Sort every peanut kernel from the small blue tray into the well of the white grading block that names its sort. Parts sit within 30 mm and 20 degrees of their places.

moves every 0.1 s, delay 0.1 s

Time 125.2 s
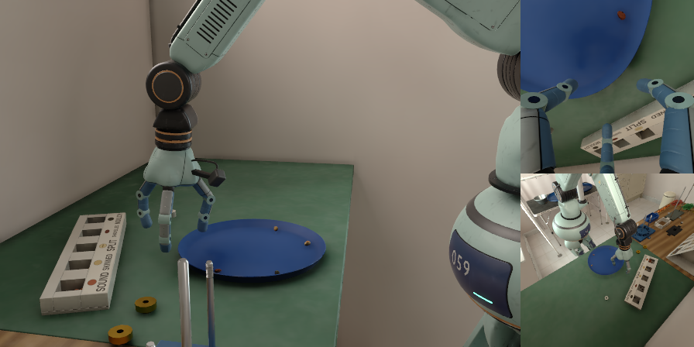C515 R464579455494600507409497458096t500444647i548528646m451528647e527452439

R534501488498518497500
R535502488498518497500
R532502490498518498500
R527502492498518498500
R519503494499516498500
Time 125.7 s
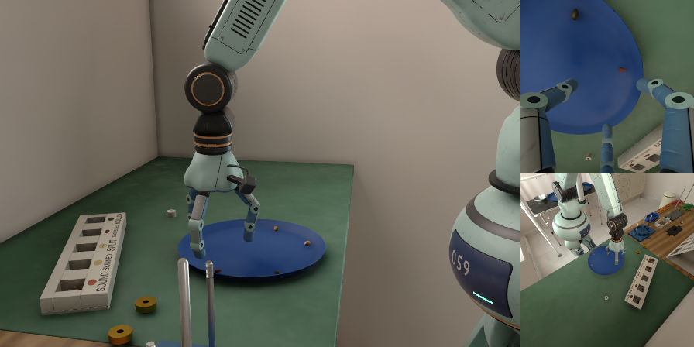C515 R483580449500600505400500490096t500444647i548528646m451528647e533446437

R512503496499511498500
R506502498499506499500
hold
hold
hold
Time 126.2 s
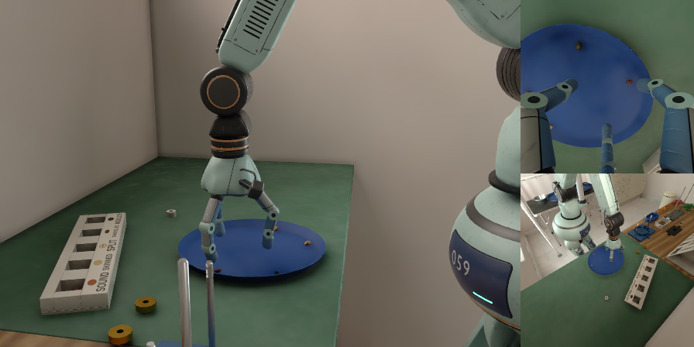C515 R487581448502600504400502505096t500444647i548528646m451528647e533446437

R500510500
R500519501500501500500
R500515502
R502506503
R504501505
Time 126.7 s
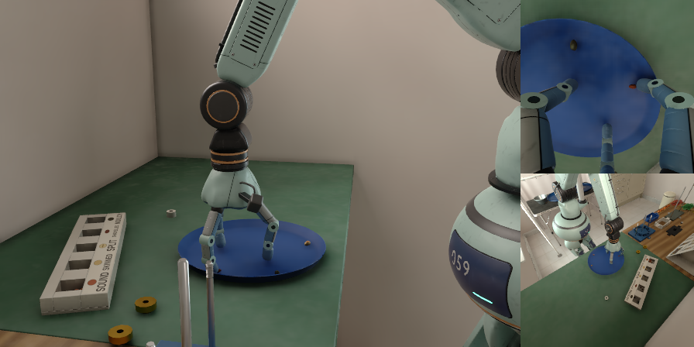C515 R487586448502600503400502506096t500444647i548528646m451528647e530449437

R505501507
R505500508
R505500508
R504500506
R502499504
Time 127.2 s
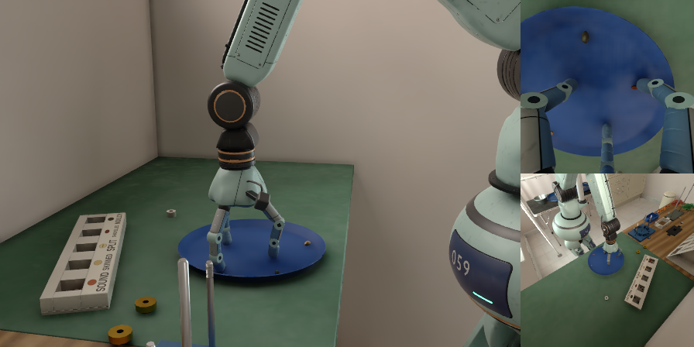C515 R490587452502600503400502506096t500444647i549528646m451528647e531448439

R501492502
R500486500
R499488498500496499500
R499495497500490499500t500506500i494497500m505497500
R498498497500485500500t500512499i489494500m510494500
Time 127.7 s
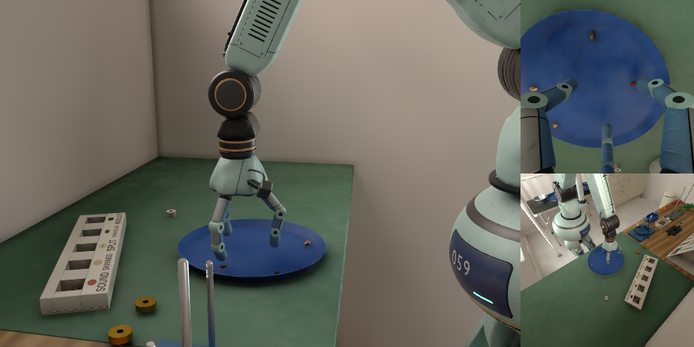C515 R490582452502600504400502499094t500445647i548527646m452528647e533446439

R498499496500483500500t500512499i489494499m510494499
R497499496499482500500t500511494i489494494m510494495
R496499495499481500500t500510491i490494489m510494490
R496499494499481500500t500512488i489494488m511494488
R496500493499481500500t500512491i491495491m510494490
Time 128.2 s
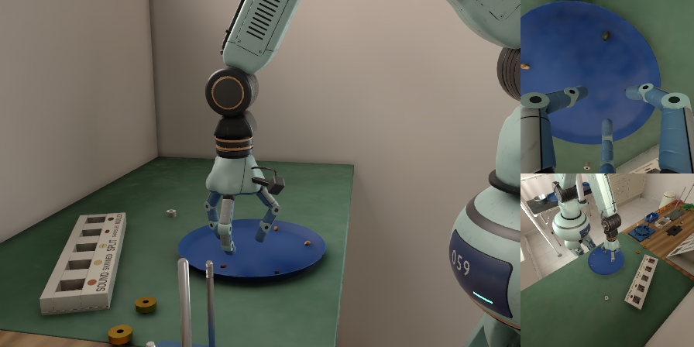C515 R488581449501600503406502465054t500465638i530517637m469517638e533445438

R495500492500482500500t500508495i491495496m510495495
R495500492500482500500i491495498m509495498
R495500493499481500500i489494500m511494500
R495500493499481500500t500502500i496497500m506496500
R496500494499481500500t500505500i496497500m504497500
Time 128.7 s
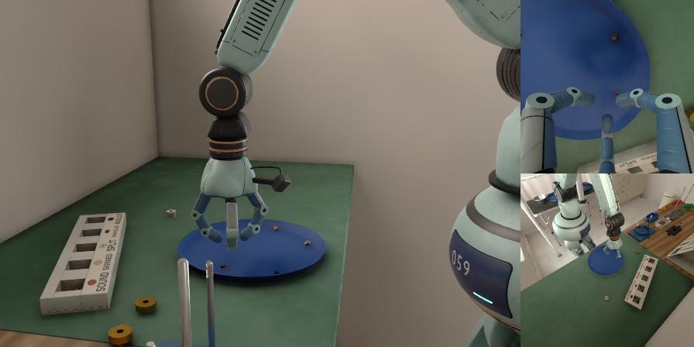C515 R486581445501600502424502435028t500473633i517510633m483510633e533446436

R496501494499482500500t500506500i497498500m503498500
R496501495499482500500t500505500
R497501496500481500500t500505500
R498501496500481500500t500505500
R498501497499482500500t500500499m501500499
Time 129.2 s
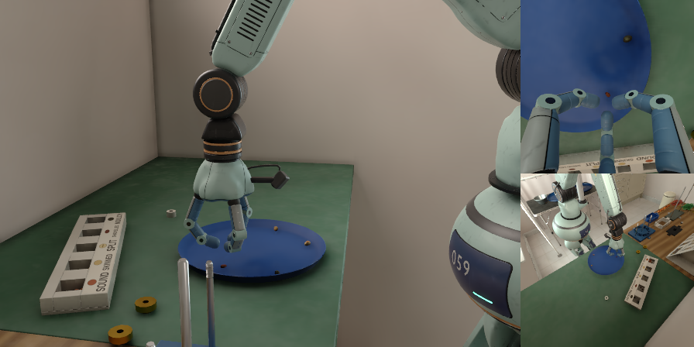C515 R484582443500600501449501414019t500480633i514508633m486508633e532447435

R499501498499485500500t500501499i498499499m502499499
R500502499499488500500i499500500m501500500
R500501500500493500500t500502500i498499499m502499499
hold
Rt500502500i501500500m499500500
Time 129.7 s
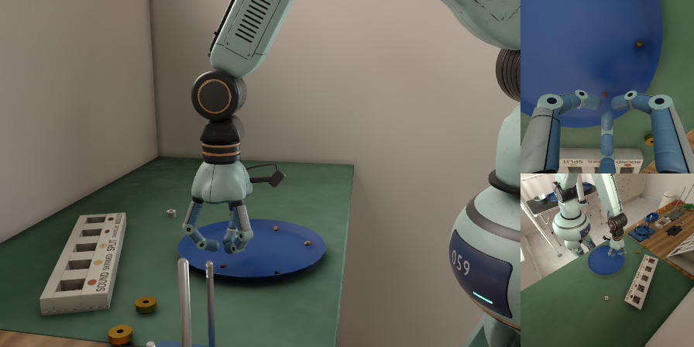C515 R483582442500600500469500405014t500483632i512507632m488507632e531447435

hold
R500503500
R500514502500502500500
R500525503500503500500
R499521502
R499511501500501501500
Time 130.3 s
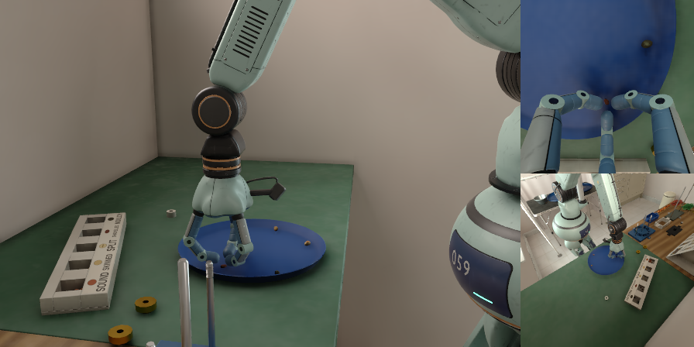C515 R483590443501600500466500406016t500484632i514507632m487507632e527453436

R500504500
hold
R500500500
Rt500504501i496498501m504498501
hold
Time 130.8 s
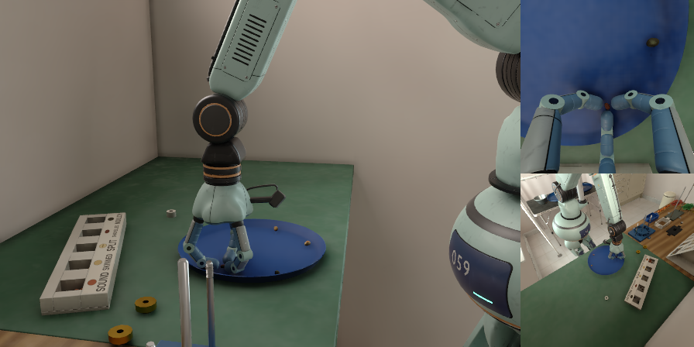C515 R483591443500600500466500406015t500484632i514507632m487507632e527453436

Rt500504500i496498500m504498500
R500501500t500505500i495498500m505497500
Rt500505500i495498500m505497500
Rt500505500i495498500
Rt500500499i498499498m502499498
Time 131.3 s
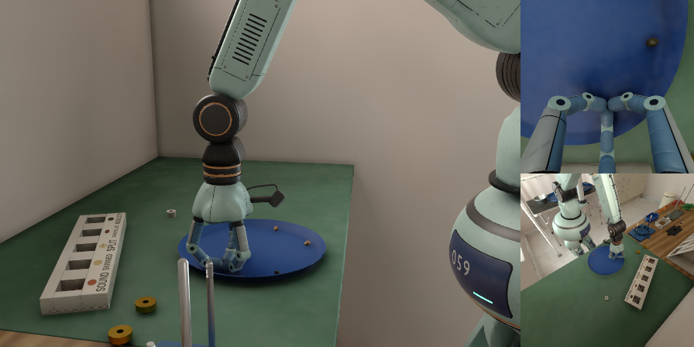C515 R483591443500600500466500406003t500491633i509505634m492504634e527453436

Rt500500498m502499497
R500501500
R500498500t500501499
R500493500m502500499
R500484500
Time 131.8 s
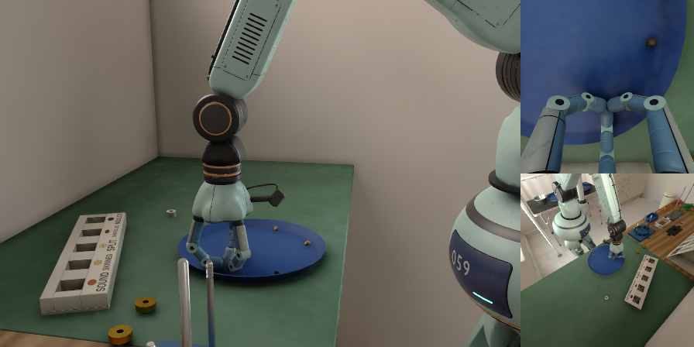C515 R483590443500600500466500406003t500490632i508505632m492504632e527453436

R500479500
R501485500
hold
hold
R499500500
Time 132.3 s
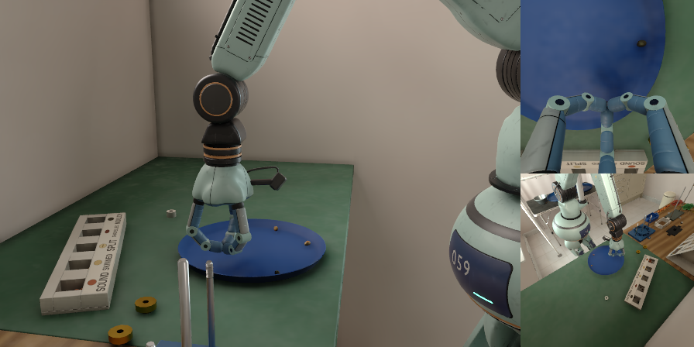C515 R484584443500600500466500406003t500490632i508505632m492504632e531448436

R498499501
R490494504500500501500
R479489509500500502500
R466490514500500503500
R456493518501500504500
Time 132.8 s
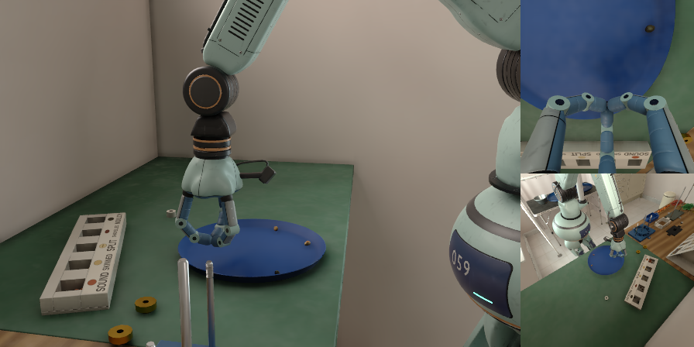C515 R475580447497600500466499406003t500490632i508505632m492504632e530449437

R451496520501500504500
R450498521501499504500
R450500521501499505500
R451500520501500505500
R451501520501500505500
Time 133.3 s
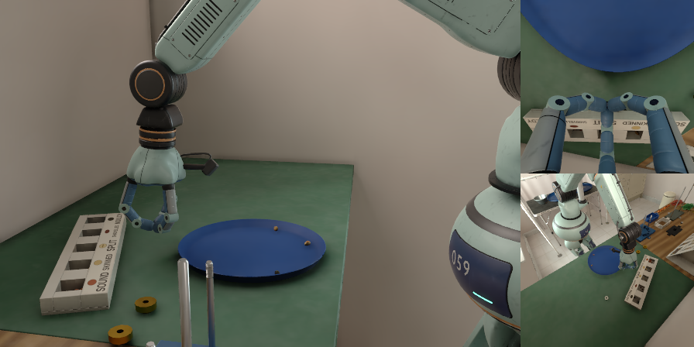C515 R450579457491600502466499406003t500490632i508505632m492504632e523459442

R451502520501500505500
R451504521501500506500
R455505519501500505500
R466508514501500504500
R477509509
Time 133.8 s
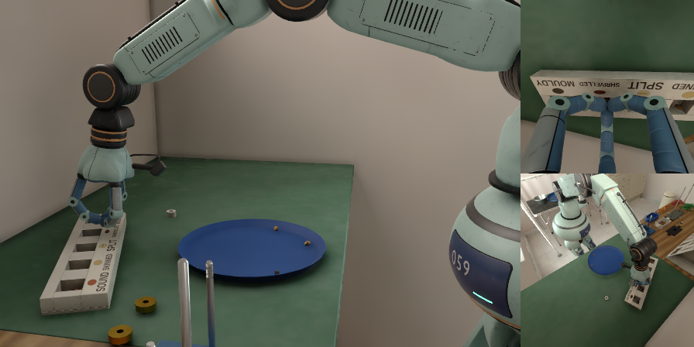C515 R425580468484599503467498406003t500490632i508505632m492504632e513481448

R488506504
R496502501
hold
hold
R500503500
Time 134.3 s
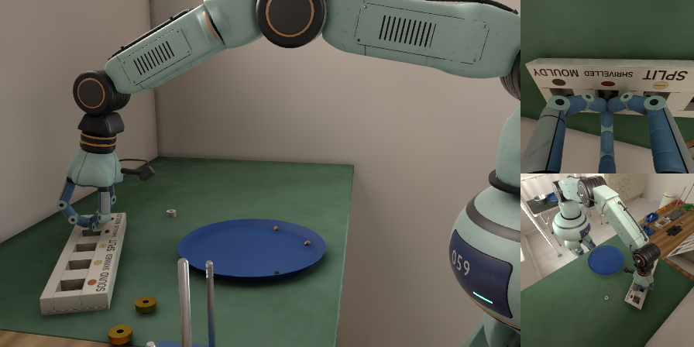C515 R421582470482598504467498406003t500490632i508505632m492504632e511490449

R500506500i499499499m501500499
Rt500501500i500499500m501500500
R500500500t500499500i501501500m499501500
R500497500t500496500i503502500m497502500
R502494499t500494500i505503500m495503500
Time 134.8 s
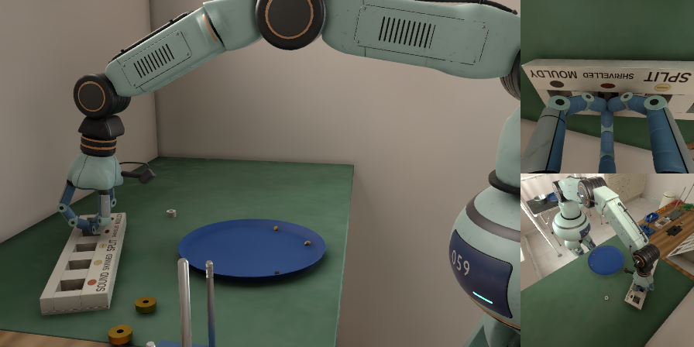C515 R421584470482598504467498406004t500490632i509505632m492505632e511491449

R513492496500501499500m495503500
R525490493500502498500t500495500i505503500m495503500
R536491490500504498500t500485501i513508500m486508500
R544494487499505497500t500482505i523513512m477513512
R547497486499506497500t500474512i527515513m473516513
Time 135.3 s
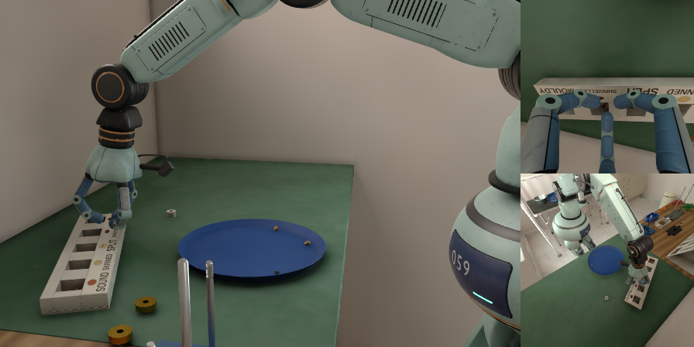C515 R435579465485599504462498408038t500473634i523513635m477513635e517471446

R546498486500506497500t500473512i522512510m478512510
R546499486500505496500i516509505m484509505
R547500487499505496500m491505502
R547500488499505496500i505503501
R547500487499505496500t500497500
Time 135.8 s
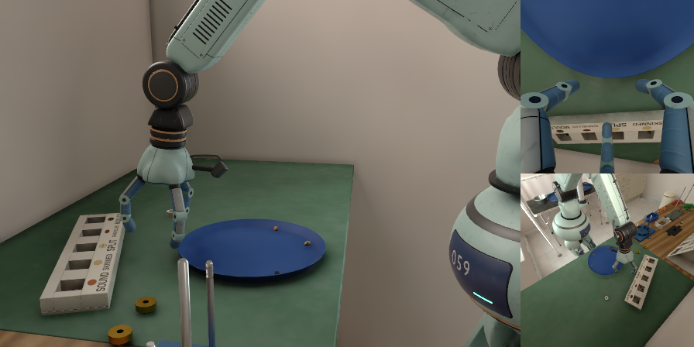C515 R458579458489599505453499412093t500447647i548527647m453527647e525457442

R546500486500505497500
R546500486500506497500
R546501486499506496500
R546501487499505496500
R544502488499505497500
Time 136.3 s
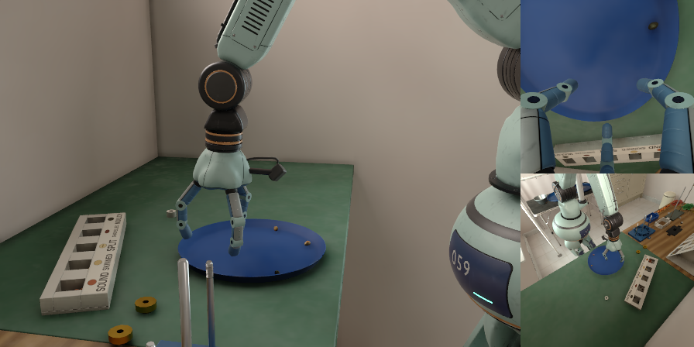C515 R486579450495600504444501417096t500444647i549528647m452528647e535443438

R541503489499505497500
R530503491
R520504494
R510503497500500499500
hold
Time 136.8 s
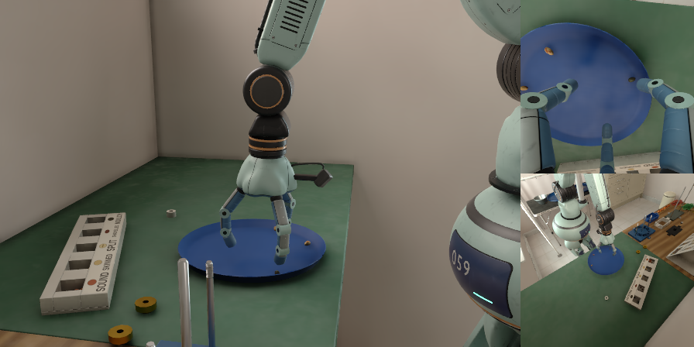C515 R501581446498600504440502420096t500444647i549528647m452528647e539440436

hold
hold
R499509500500501500500
R499518500
R498515502500501500500
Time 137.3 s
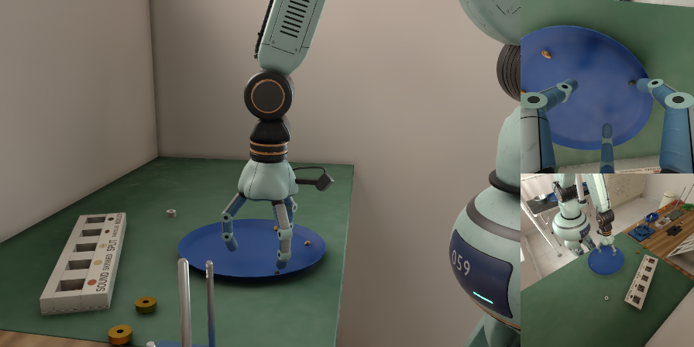C515 R501585446498600504439502421096t500444647i549528647m452528647e536442436

R498507504
R497502507
R496501509
R496500510
R496500509i499500500
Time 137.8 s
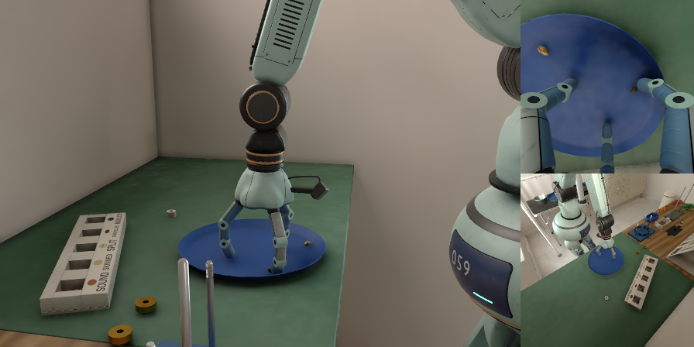C515 R499586450498600504439502421096t500444647i549528647m452528647e534444438

R497500508
R498499506
R499493502
R500486499
R501488498500497500500
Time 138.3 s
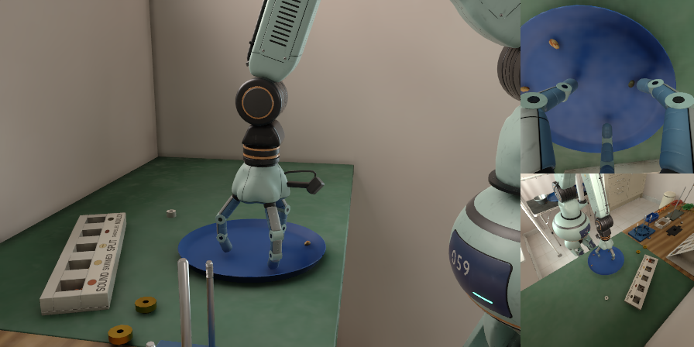C515 R498584452498600504439502421096t500444647i549528647m452528647e535444440

R501494497500493499500t500505500i495497500m505497500
R501498496500490499500t500511500i490494500m510494500
R502499495500488500500t500511500i489494499m510494499
R503499494499487500500t500511495i490494495m511494494
R503499493499488499500t500511491i490494490m511494489
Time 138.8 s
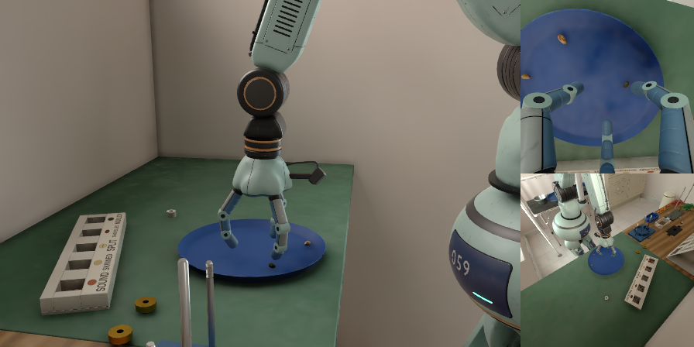C515 R499582450498600503453502412075t500455647i539523646m461522646e538441438

R503499492500488499500t500511488i489494488m511494488
R503500492500487500500t500512490i490494490m509495491
R504500491499487500500i491495495m509495496
R504500491499488499500t500505498i491495499m508495499
R504500491499487499500t500502500i489494500m511494500
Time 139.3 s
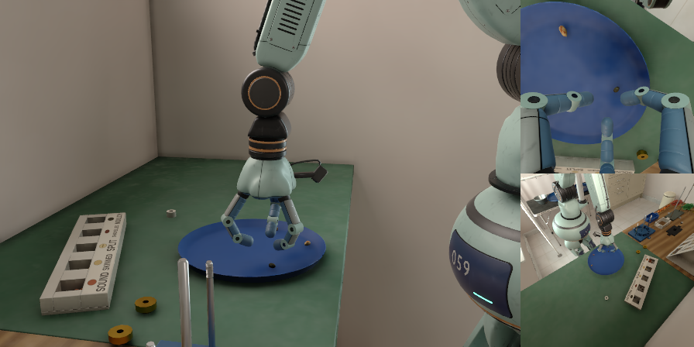C515 R501581445499600502477501403037t500472633i522513633m478513633e539440436

R503501492499487499500t500503500i494496500m505497500
R503501493500488500500t500506499i495497499m505497499
R502501495500488500500t500507500i497498500m503498500
R502501495499487499500t500505500m503498500
R501501496499488499500t500504500m502499500
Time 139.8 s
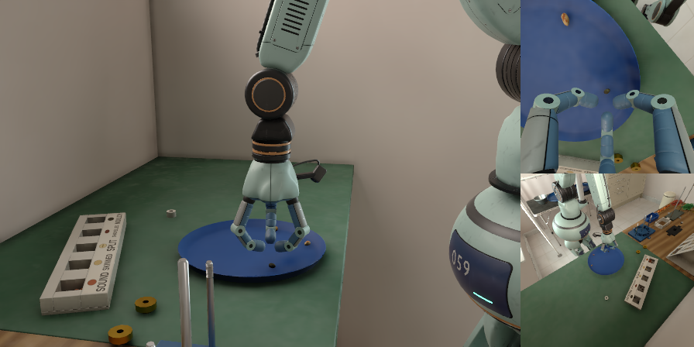C515 R503582441500600500501500400021t500479633i514508633m485508633e539440435

R501501498500493500500t500505500
R501501499t500501499i498499499m502499499
R501501499t500500499i498499498
Rt500502500i500500499m500501500
Ri501501500m499501500
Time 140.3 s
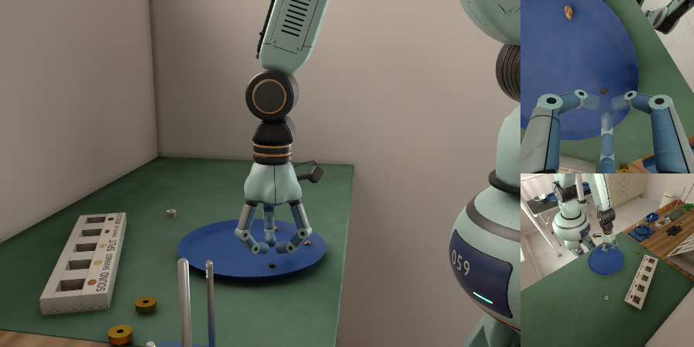C515 R503582440500600500507500400016t500482632i512507632m487507632e538440434

hold
R500502501
R500509504
R501516507
R501517505
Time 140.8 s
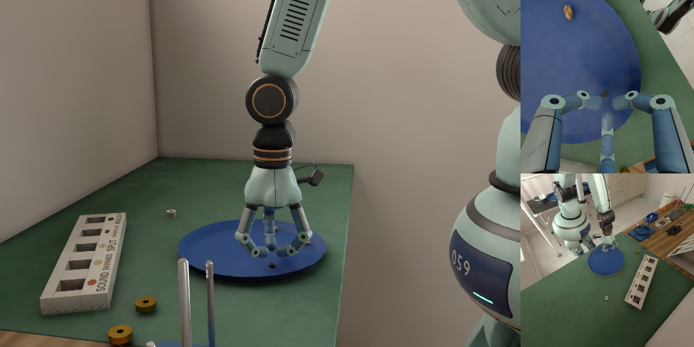C515 R503586442500600500507500400016t500484633i514508632m486508632e536443435

R500514502t500505500i496498500m504497500
R500510500
R500507500t500505500i496497500m504497500
Rt500505500i496497500m504498500
R500501500t500505500i501500500m504498500
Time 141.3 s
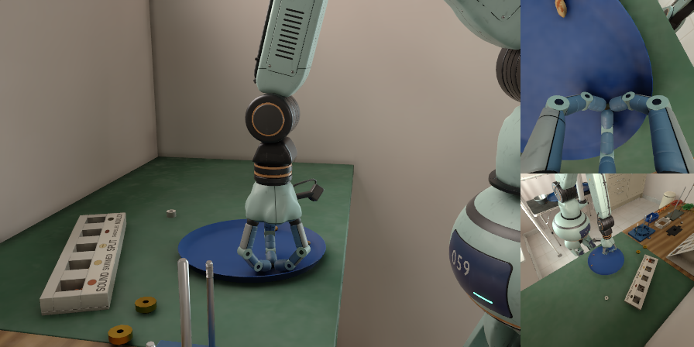C515 R503591442500600500507500400007t500490633i510506632m490506633e532446436

Rt500501498i498499498m502499498
Rt500502497i495498496m504497496
R500498499
R500492500i496498498
R500484500t500501499i498498499m503499498
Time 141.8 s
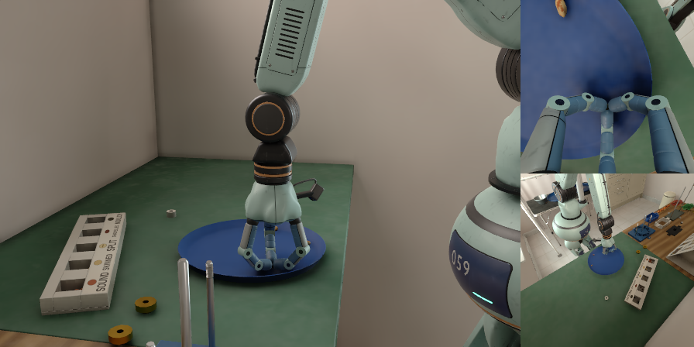C515 R503589442500600500507500400004t500491632i509506631m491505632e533445436

R500479500
R500485500
Ri497499498
hold
hold
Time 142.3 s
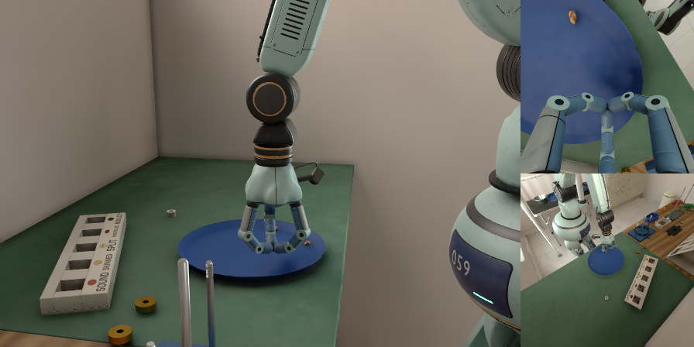C515 R503584442500600500507500400005t500490632i509505632m491505632e538441435

R490495505500502501500m502498499
R477489511500504503500
R464489518500505504500
R456493523500506505500
R451496526500507505500
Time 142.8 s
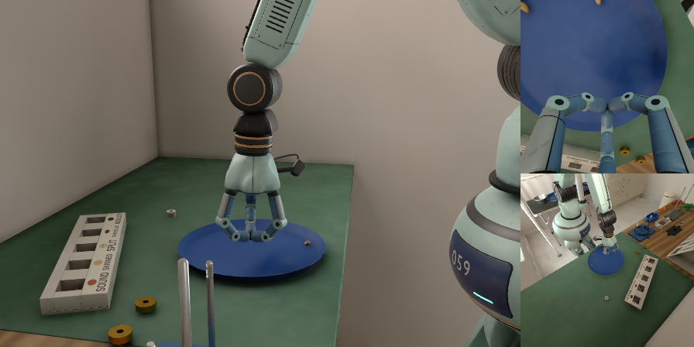C515 R492580448495600500501500400005t500490632i509505632m491505632e537441437

R450498526501507505500
R449499526501507506500t500502499i497498498m503498498
R450500526501507506500i496498497
R451500525500508506500t500503498m504497497
R450500525500508506500
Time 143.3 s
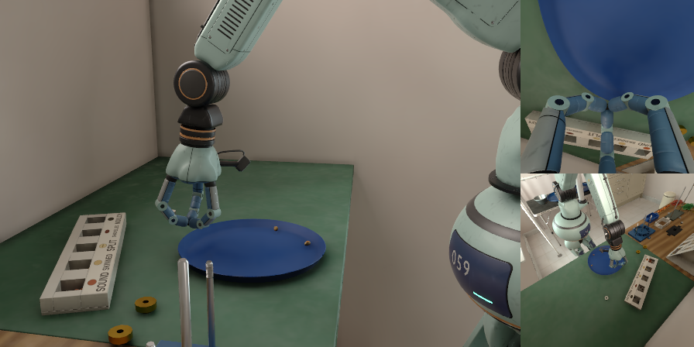C515 R465579462487599502488501401005t500490632i509505632m491505632e529451444

R449500525501507506500
R450501525501507506500
R450501526501507507500
R451502525501507507500
R451503525501507506500
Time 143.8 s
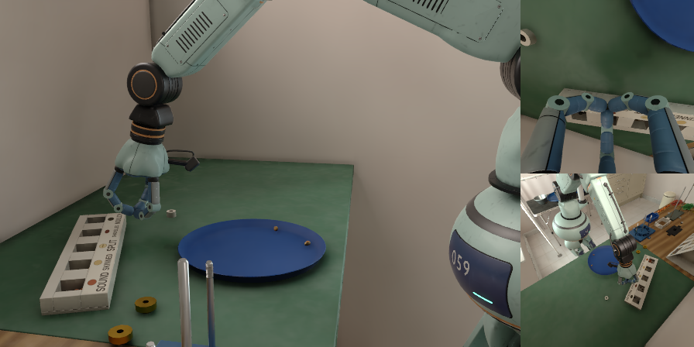C515 R437579477477597506474500403004t500490632i509505632m491505632e520466451

R453505523501507506500
R464507518
R476507512
R487505506
hold
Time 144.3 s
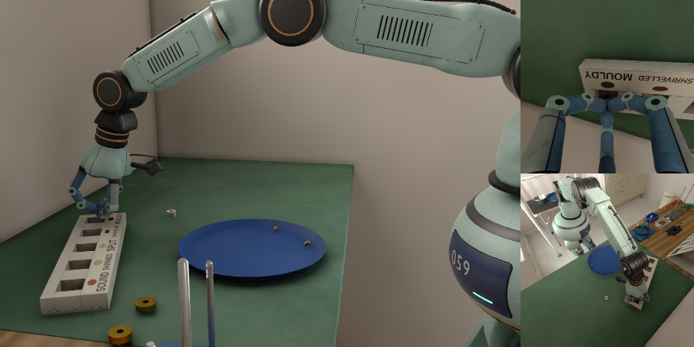C515 R418582487473596508467499406004t500490632i509505632m491505632e513489456

R500500500500500501500
hold
R500501500
R500504499
R500506499t500502499i497498498m503498499
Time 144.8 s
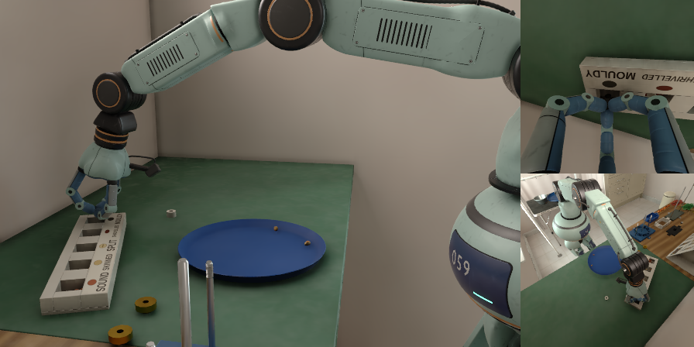C515 R418582487472596508467499406004t500490632i509505632m491505632e513491456

Rt500501499i499499499m501499499
R500500500t500499500i501501500m499501500
R500496500t500497500i503502500m497502500
R503494500t500496500i504502500m496502500
R516492498499501499500t500496500i503501500
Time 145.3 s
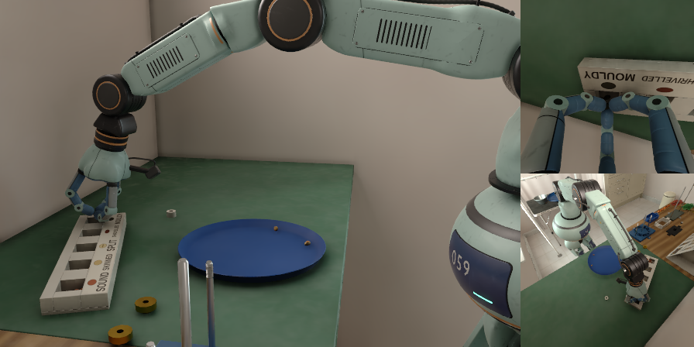C515 R418583487472596509467499406008t500488632i511506632m490506632e512491456

R531491496498501497500t500494500i504503500m495503500
R544491494498501496500t500484501i514508500m486509500
R552495492498501495500t500481506i524514513m476514513
R554497492497502494500t500472514i530517515m470517515
R555499493497502493500t500472512i524514511m476513511
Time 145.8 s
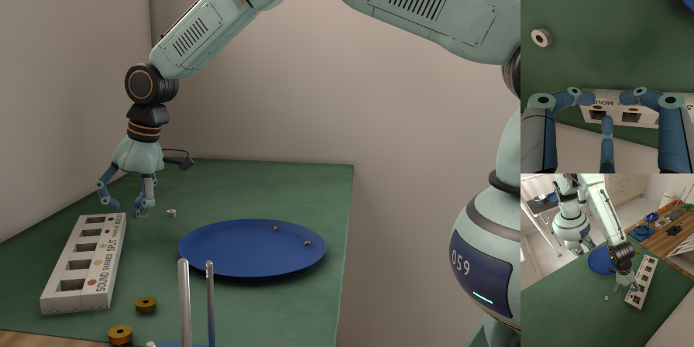C515 R438579483477597506465497406049t500470636i529517639m471517639e519471455

R554499493497501493500t500480508i515508504m486508504
R554500492497501493500t500490502
R555500492497502493500m497502500
R555500492497502493500t500498499i501501500
R555501492497502494500
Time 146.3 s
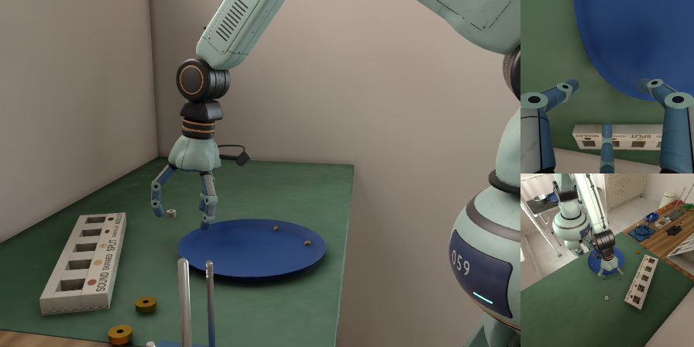C515 R471579478489599501461496408095t500445646i548527647m452528647e531452453

R554501493497501494500t500499500
R553502493497501493500
R550503493497501494500
R539504494498501496500
R526504497
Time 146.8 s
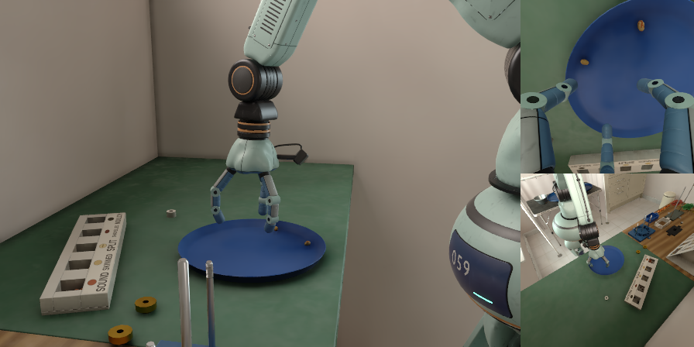C515 R496580474497600496459495409096t500444646i548528647m451528646e538444453

R513503499
R504501500500500499500
hold
hold
R500510499
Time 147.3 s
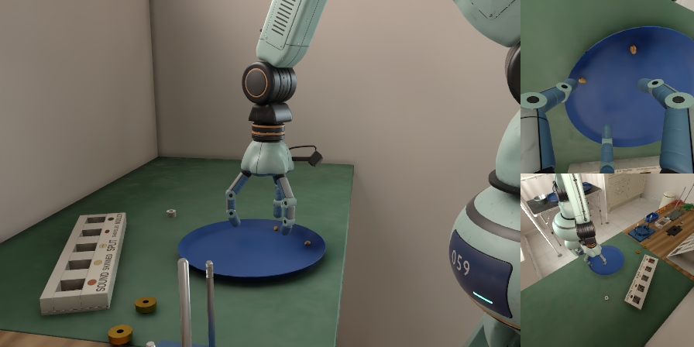C515 R501581474498600496459496409096t500444646i548528647m451528646e539443453

R500517498
R499514499
R499506500
R499503498
R498503496
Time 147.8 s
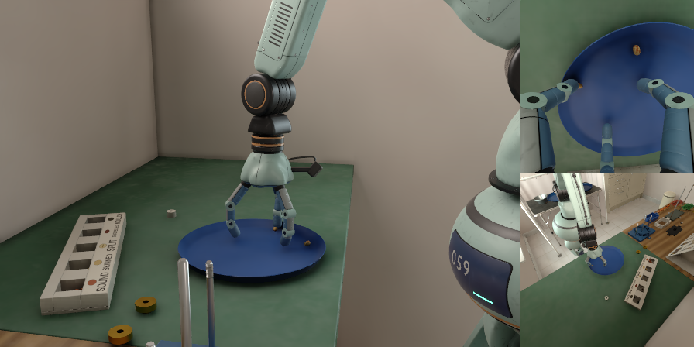C515 R501586473498600496459496409096t500445646i548528647m451528646e536446454

R497503493
R496502491
R495502489t500503501
R495502489t500506501
R496503491t500509501
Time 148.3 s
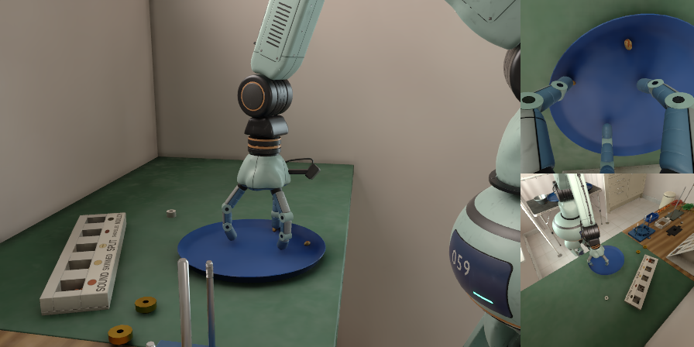C515 R500586469498600498459497409101t500437646i548528647m451528646e535446452

R496502493t500509501
R498492497t500502500
R500485500t500499500
R501488502500497500500
R501495503500493500500t500503500i495497500m506497500
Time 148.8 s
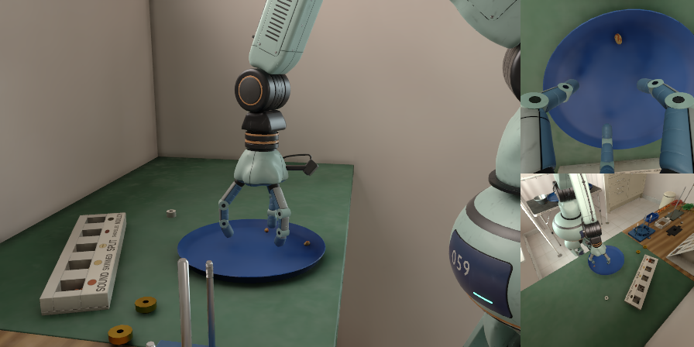C515 R499583467498600496459496409095t500446647i548528647m451528646e537444450

R501498504500490500500t500511500i489494500m511494500
R502498505501489500500i489494499m511494499
R503498506501488500500t500511495i490494495m511494494
R504499507501487500500t500510490i490494489m510494489
R504500508501487500500t500511487i489494488m511494488
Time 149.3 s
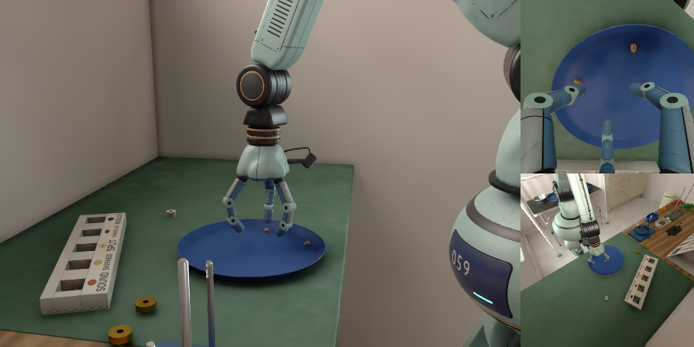C515 R500581470499600497481497402062t500460642i534519642m467519641e538443451

R504500509501487500500t500512490i490494491m510494492
R504500509501488500500i491495496m509495496
R504500509501488500500i492495498m508495498
R504500508501487500500t500502499i489494499m511494499
R503501507501487500500t500503500i495497500m505497500
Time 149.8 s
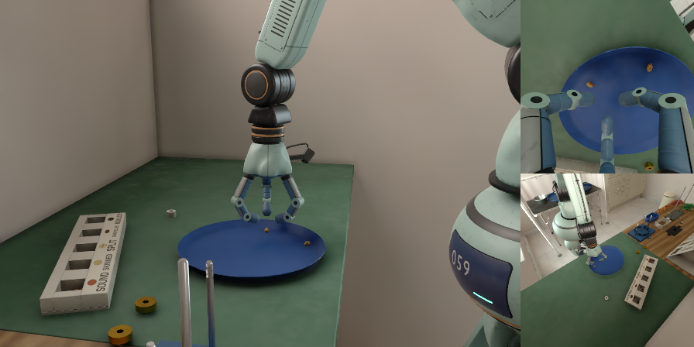C515 R502581475499600498505499400033t500472633i520511633m481511633e539443454

R502501507501488500500t500506500i496497500m504498500
R502501506501487500500t500508500i497498500m503498500
R503501505501487500500t500501500i498499499m502499499
R502501504501488500500t500502498i495497497m505497497
R501501503t500504500i499499500m501499500
